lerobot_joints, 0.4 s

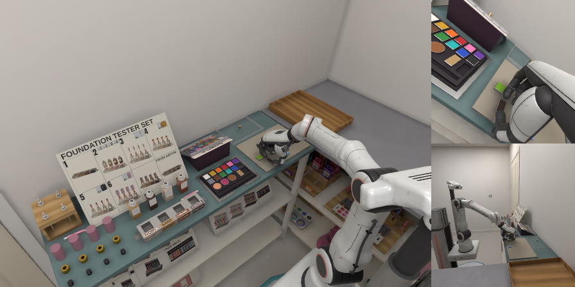R joints 31 -4 116 19 48 -66, 541 -181 16, 0 0 -100, 100 6 0, 17, tips 24 39 155, 24 94 157, 9 61 105, -14 57 93, -31 55 85. Torso joints 296. Base. Camera -45 585 930, 60 -46 -66, -61 -79 0
{"j1.pos": 31.0, "j2.pos": -4.3, "j3.pos": 115.9, "j4.pos": 18.6, "j5.pos": 47.8, "j6.pos": -65.7, "grip.pos": 13, "thumb_x.pos": 24.4, "thumb_y.pos": 39.3, "thumb_z.pos": 154.9, "index_x.pos": 24.1, "index_y.pos": 94.0, "index_z.pos": 156.6, "middle_x.pos": 9.1, "middle_y.pos": 61.3, "middle_z.pos": 105.2, "ring_x.pos": -13.8, "ring_y.pos": 57.2, "ring_z.pos": 93.4, "little_x.pos": -30.5, "little_y.pos": 55.2, "little_z.pos": 84.8, "t1.pos": 296.0, "forward.pos": 0.0, "left.pos": 0.0, "turn_left.pos": 0.0}

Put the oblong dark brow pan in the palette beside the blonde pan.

{"j1.pos": 31.0, "j2.pos": -4.1, "j3.pos": 116.1, "j4.pos": 19.0, "j5.pos": 47.3, "j6.pos": -65.8, "grip.pos": 13, "thumb_x.pos": 24.5, "thumb_y.pos": 39.3, "thumb_z.pos": 154.9, "index_x.pos": 24.7, "index_y.pos": 94.4, "index_z.pos": 156.6, "middle_x.pos": 9.1, "middle_y.pos": 61.4, "middle_z.pos": 105.4, "ring_x.pos": -13.8, "ring_y.pos": 57.2, "ring_z.pos": 93.4, "little_x.pos": -30.3, "little_y.pos": 55.2, "little_z.pos": 84.9, "t1.pos": 296.0, "forward.pos": -0.1, "left.pos": 0.0, "turn_left.pos": 0.0}
